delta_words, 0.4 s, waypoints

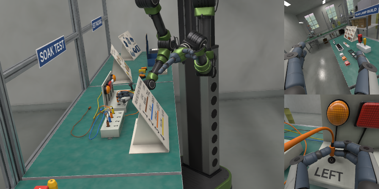R -221 678 1927, -98 18 -11, -13 -13 98, 5, tips 0 -9 127, 12 13 131, -12 12 131. L 112 303 1235, -22 7 -97, -87 43 23, 126, tips 0 75 145, 12 -74 147, -12 -74 147. Base. Camera 1556, -3 32 95, 100 9 0

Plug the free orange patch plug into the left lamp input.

R right 2 down 13 tipaway 0 close 5t500512492i500488493m500487492 L right 0 B500500500
